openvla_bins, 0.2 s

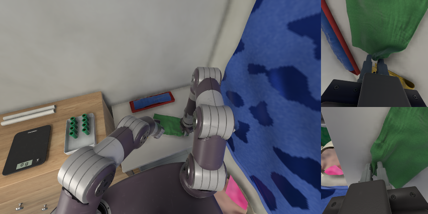R 163 169 888, 1 62 78, -45 -70 55, 16. L -51 122 916, -15 -1 99, -22 98 -3, 16. Base. Head -20 52. Camera 828, 0 -61 -79

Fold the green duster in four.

128 128 128 128 128 128 43 129 128 128 128 128 128 43 128 128 128 128 128
